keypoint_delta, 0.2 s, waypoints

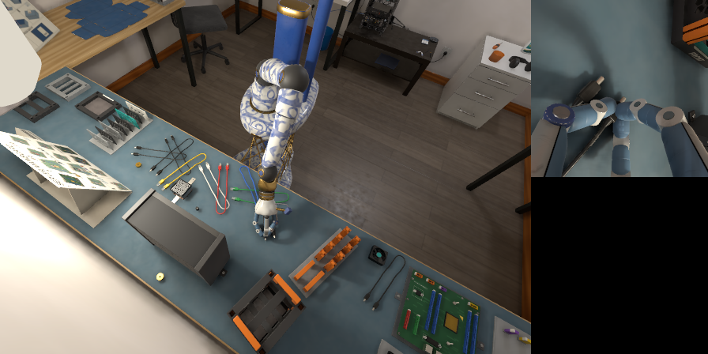R 62 936 312, 1 71 -71, -86 -35 -37, 3, tips 0 -12 145, 3 2 142, -10 8 146. Base. Camera 953, 6 85 52, 100 -7 0

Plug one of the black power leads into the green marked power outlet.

R493493469496499498504502502t500509496i498499500m510488492
